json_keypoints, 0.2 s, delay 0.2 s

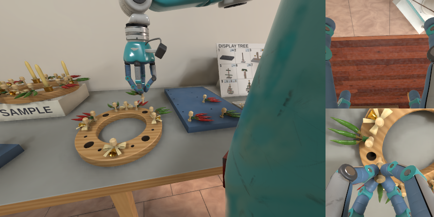R 386 -297 125, 0 2 -100, 80 61 1, 8, tips 0 -11 123, 11 0 123, 0 11 123, -11 0 123. L 304 346 339, 0 0 -100, 0 -100 0, 126, tips 0 73 123, 73 0 123, 0 -73 123, -73 0 123. Base. Head -53 29. Camera 132 -73 235, 53 -70 -48, -80 -61 0
{"right": {"points": [385.6, -299.2, 245.4, 374.6, -305.8, 125.2, 397.2, -288.6, 125.6], "thumb": [0.0, -10.6, 122.6], "index": [10.7, 0.0, 123.3], "middle": [0.0, 11.2, 122.9], "ring": [-11.1, 0.0, 123.0]}, "left": {"points": [303.6, 346.3, 458.8, 303.6, 273.3, 338.8, 303.5, 419.4, 338.8], "thumb": [0.0, 72.7, 123.1], "index": [72.8, 0.0, 123.1], "middle": [0.0, -72.8, 123.1], "ring": [-72.8, 0.0, 123.1]}, "base": [0.0, 0.0, 0.000], "head": [-0.921, 0.499]}

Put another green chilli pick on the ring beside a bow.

{"right": {"points": [410.7, -212.6, 240.3, 409.7, -220.2, 120.2, 414.8, -200.9, 120.5], "thumb": [0.0, -2.0, 117.7], "index": [-4.0, 0.0, 115.0], "middle": [0.0, -1.2, 116.4], "ring": [2.2, 0.0, 115.7]}, "left": {"points": [303.8, 346.6, 458.5, 303.7, 273.5, 338.5, 303.6, 419.6, 338.5]}}
